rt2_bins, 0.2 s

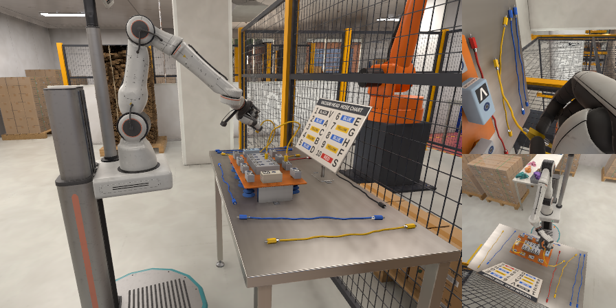R 643 65 1100, 76 -4 -64, 5 100 0, 0, tips 25 53 155, 26 81 157, 9 65 89, -14 61 79, -31 60 72. Base. Camera 87 -1170 1368, 30 91 -28, 95 -32 -1

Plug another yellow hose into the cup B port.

0 145 109 122 129 126 116 255 128 128 128 128 128 128 128 128 128 128 128 128 128 128 128 128 128 128
